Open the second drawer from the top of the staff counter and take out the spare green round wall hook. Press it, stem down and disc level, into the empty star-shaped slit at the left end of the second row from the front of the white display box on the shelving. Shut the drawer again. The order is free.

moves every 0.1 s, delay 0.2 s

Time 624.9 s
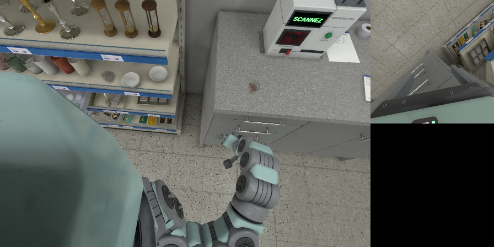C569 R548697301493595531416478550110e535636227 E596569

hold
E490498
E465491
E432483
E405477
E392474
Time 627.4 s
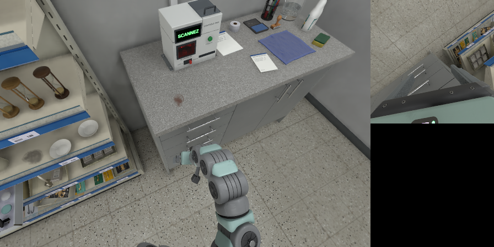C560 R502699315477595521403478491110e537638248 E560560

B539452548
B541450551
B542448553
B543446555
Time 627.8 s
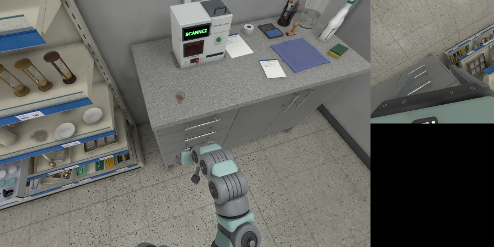C560 R502699315477595521403478491110e538638248 E560560

B544446555
B544446555
B544446555
B543447554
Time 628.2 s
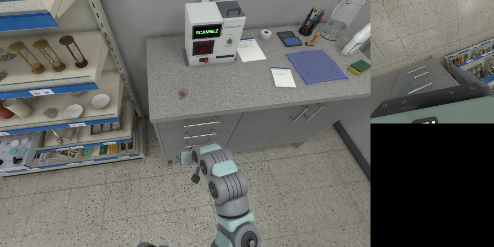C560 R502699315477595521403478491110e535638248 E560560

B541449551
B539452549
B537455546
B534458542
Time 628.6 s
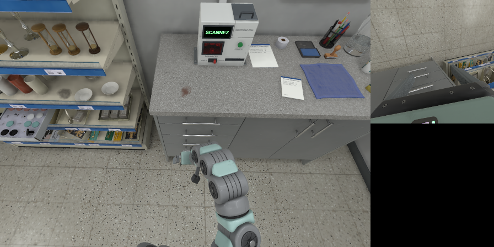C560 R502699315477595521403478491110e535638248 E560560

B530462538
B526466534
B522471529
B518476524
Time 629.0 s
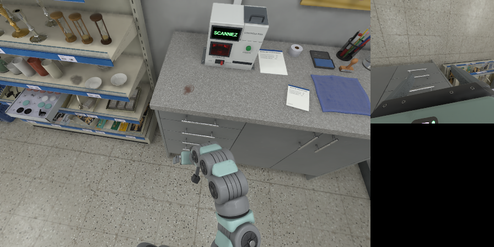C560 R503699315477595521403478491110e537638248 E560560

B514482518
B509488512
B505494506
hold
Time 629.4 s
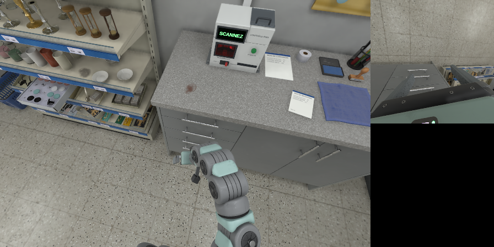C560 R503699315477595521403478491110e535638248 E560560

hold
hold
hold
hold
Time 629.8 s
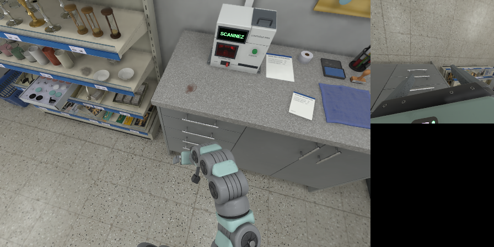C560 R502699315477595521403478491110e535638248 E560560

R501502504501505501460
R502504508503512501460
R502506512505519501460e491511489
R503507516507524502500e486519487
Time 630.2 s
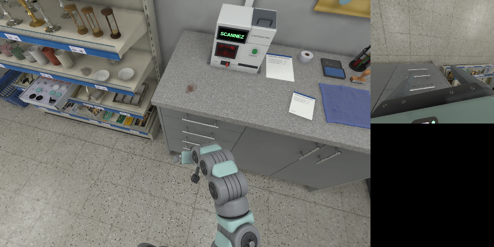C560 R503700316478594524403478499110e534639246 E560560

R505508521509530504460e484520485
R507510523510533506460
R506510524512534507460
R507509524513534508467
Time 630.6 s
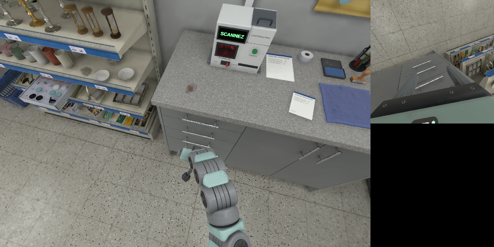C560 R505704325487590542411470536078e528647241 E560560

R505510524514533510500e478523485
R506509525516533512500
R506508524517531514500
R506508523518530515500
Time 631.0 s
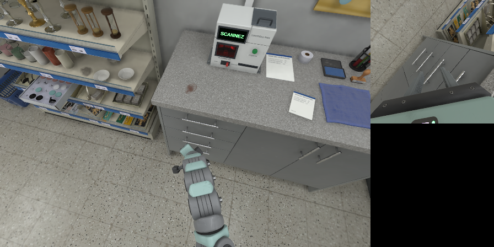C560 R508708335500579562443449565045e519657236 E560560

R507509522518529516500
R506508521519527516500
R505507519518523514500
R503507515515518512500
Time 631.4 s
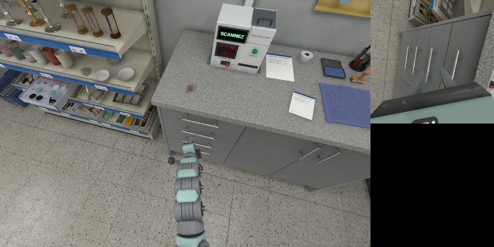C560 R511712346514560579492421561045e501673233 E560560

R502505511511513509500
R502504507507509506500
R501500504505505503500
hold
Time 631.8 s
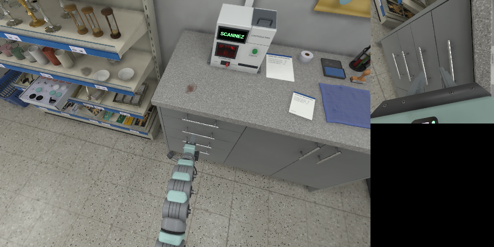C560 R512714350521551583511414550045e486680234 E560560

R500500500
hold
R500502501
R500509500e497503501
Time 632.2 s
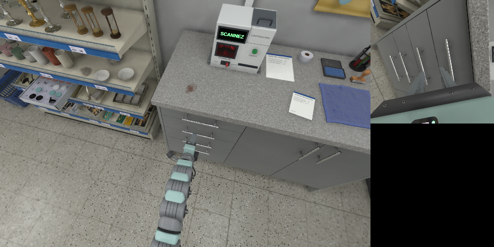C560 R512714350522550584512413548045e484681234 E560560

R500517500e497505501
R500525499e498507501
R500529500e499508501
R500524500e499507502
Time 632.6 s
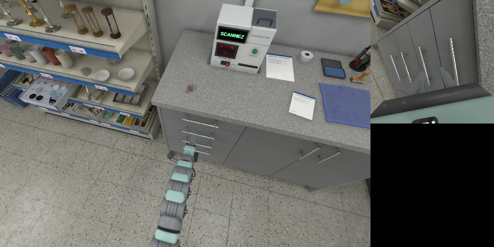C560 R512721350522550584512413548045e483683234 E560560

R500519500e499505502
R500509500e500502501
Re500501500
hold
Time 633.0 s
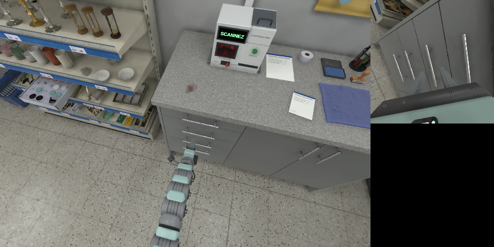C560 R512729351522549584512413548045e483685235 E560560

hold
R503505507500500501489
R507510515
R512515525
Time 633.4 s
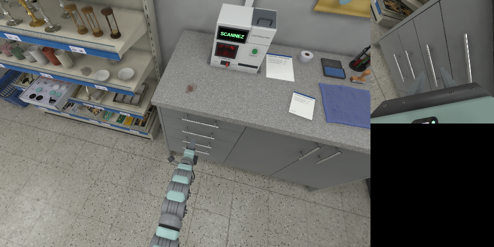C560 R512730351522550584513413548045e484685236 E560560

R514517529
R513517529
R511517525
R508513522
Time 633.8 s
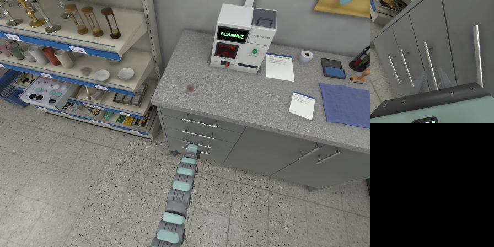C560 R517737363522549584513413548034e489686248 E560560

R506511519
R505510515
R503507513
R502505507
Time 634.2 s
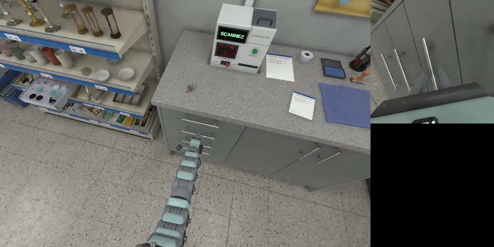C560 R520742371522549584513413547034e492685259 E560560

hold
hold
R500500499499500500466
hold
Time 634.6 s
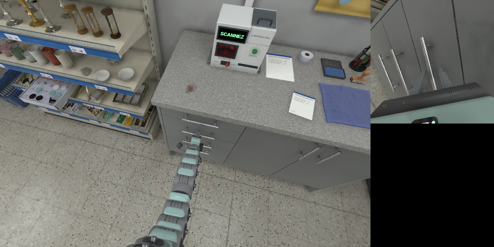C560 R521744373522550584513413548034e492685262 E560560

hold
hold
hold
hold
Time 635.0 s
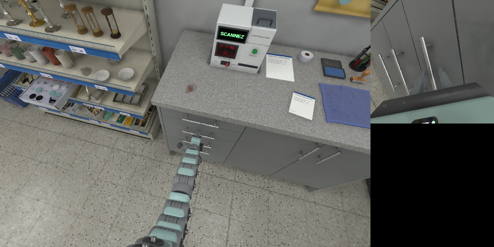C560 R521743373522550584513414549024e492685262 E560560

hold
hold
hold
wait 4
R500498502
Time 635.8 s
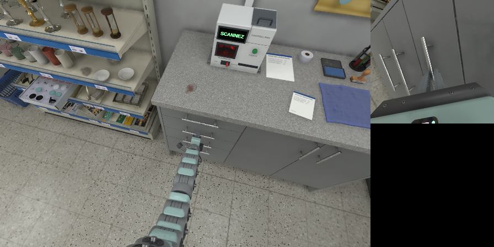C560 R521744373522550584513414549012e493685262 E560560

hold
hold
R498498493
R496498484
R493498473
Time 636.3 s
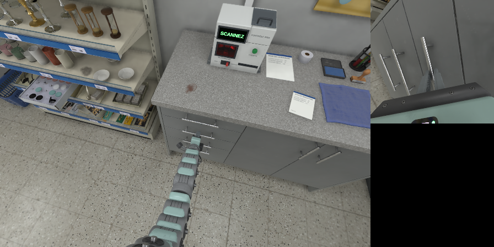C560 R521744372522551583513414549012e492685260 E560560

R491498467
R490498463
R489498461502500499500
R489498460
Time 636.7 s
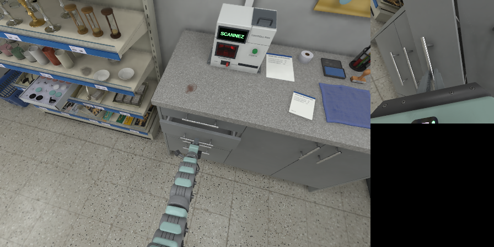C560 R517744358522552583513414550012e489687246 E560560

R489498460
R490498460
R490498460
R490498460
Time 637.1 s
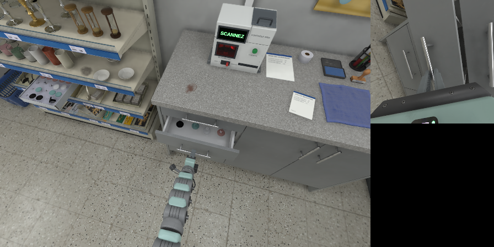C560 R512744339522551583513414550012e483688226 E560560

R490498460
R491498464
R492498469
R495498478
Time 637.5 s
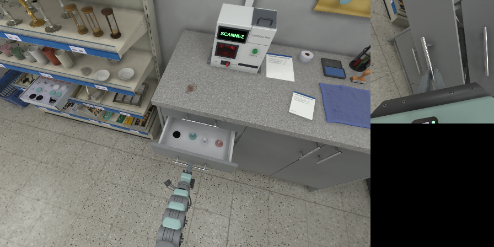C560 R507744321522551583513414550012e478686209 E560560

R497498486
R499498494
hold
hold
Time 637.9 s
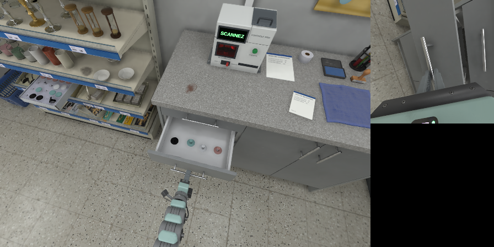C560 R505744313522551583513414549012e476684202 E560560

hold
hold
R501498500501500500522
hold
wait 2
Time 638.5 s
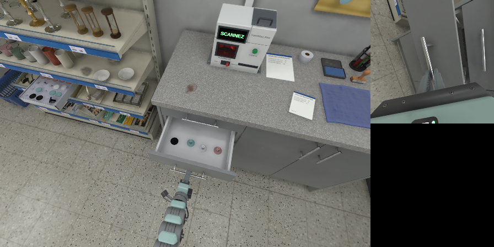C560 R505743313522550584513414549016e476684202 E560560

hold
hold
R499499496
R497494488
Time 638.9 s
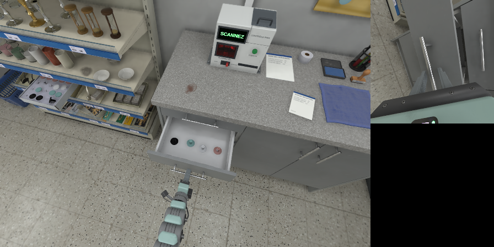C560 R505743313522550584513413548034e476684202 E560560

R495485483500499497512
R494472484499496491500
R495461492499492485500
R497453502498488479500e499485488
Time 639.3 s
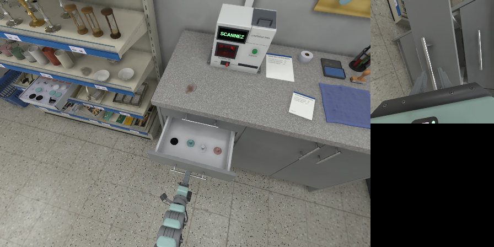C560 R503738308523550584509413549034e474681195 E560560

R498453511497486476500e507487497
R499458519495485475500e521490507
R502471525492484476500
R504486533488484479500
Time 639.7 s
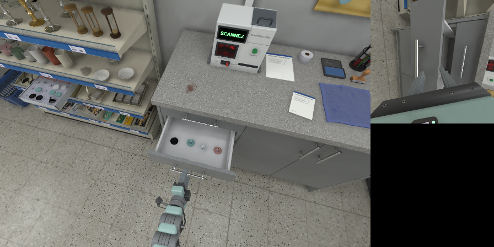C560 R502720309522547586474418551046e478675193 E560560

R505496539486484481500
R505500541484484481500
R506502539483484481500e553475567
R506503539483484482500e542472569
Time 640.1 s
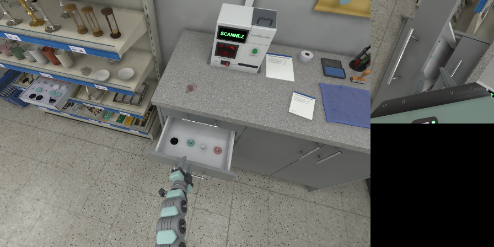C560 R503715324518555581438442553046e503669213 E560560

R506507537483484482500e531473569
R506514536483483483500e517482564
R505523532483484485500e506491557
R501528527486485489500
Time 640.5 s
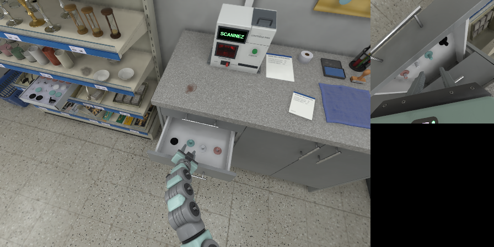C560 R507719342517571568412480543046e516660241 E560560

R501528520489488492500
R501522512492492494500
R500516506494495497500
R499508501497498499500
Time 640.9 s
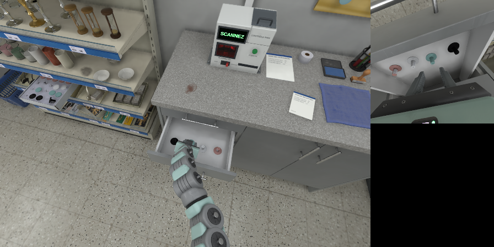C560 R508728352515579559404497529046e516658259 E560560

R501502500
hold
hold
hold
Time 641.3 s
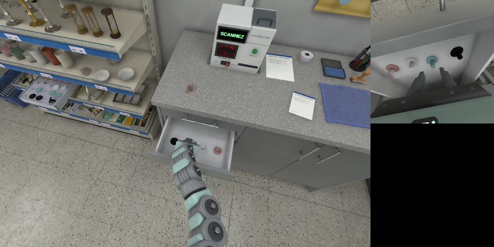C560 R508731353515581557403500526046e516658260 E560560

hold
R500501499
hold
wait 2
R501507504500500500492
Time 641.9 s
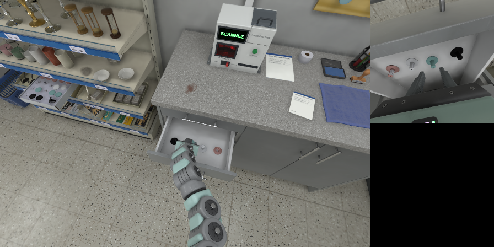C560 R508731352515581557403500526046e516659260 E560560

R501515507501500500500
R500520511
R501523513501500499500
R501522514
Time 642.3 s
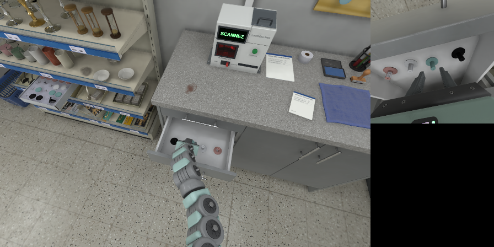C560 R508737355515581557404500526039e513662262 E560560

R502519510
R502515508
R503512507501500500500
R501506505
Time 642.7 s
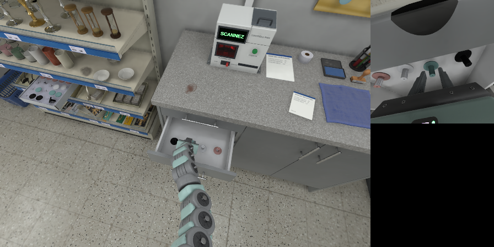C560 R509745360516580558403500526038e508667267 E560560

hold
hold
R500500500500500500462
hold
hold
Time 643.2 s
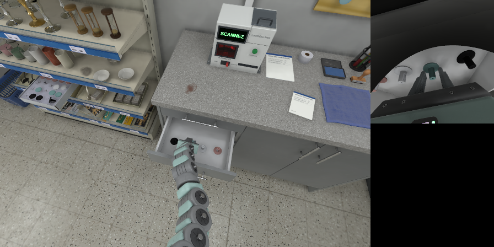C560 R509747361515580558403500526038e507668268 E560560

hold
hold
hold
hold
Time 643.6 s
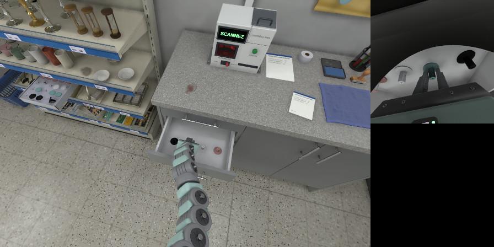C560 R509747361515580558403500526018e507668268 E560560

hold
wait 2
R500490498
R499480496
R499469493501502501500
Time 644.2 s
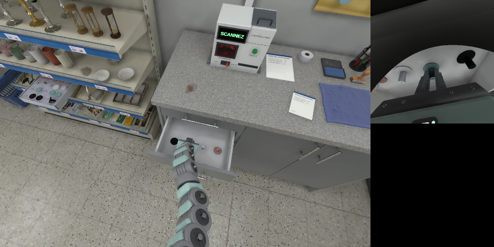C560 R509745361516580558403500526016e508667267 E560560

R497460490503504503500
R496451487508508506500
R497446486512514510500
R496446490515518517500
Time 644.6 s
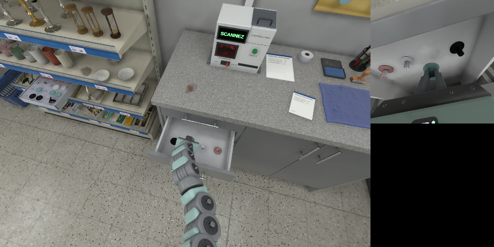C560 R508729357517577562406494532016e514660260 E560560

R497450495517520522500e496506467
R499458500517521525500
R499464503517521527500
R501467504517520527500
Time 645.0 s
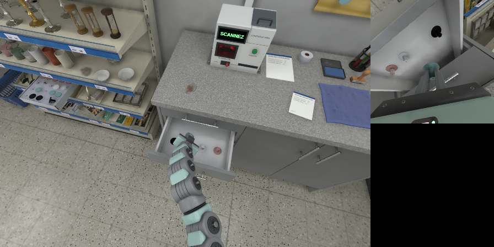C560 R506708354515566573425459552016e513662247 E560560

R500468503517520527500
R501469503516521527500
R501468503516521528500
R502467503517520527500e452514496
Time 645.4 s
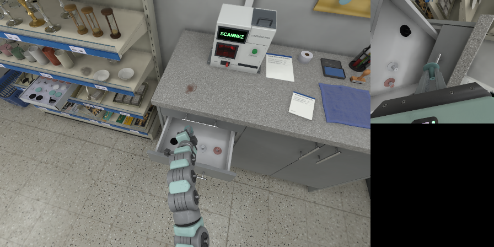C560 R507694355514554583466424555016e502669241 E560560

R503469502516520527500e448510501
R503472504515519528500e449504508
R503475507514518528500
R503478511513516530500
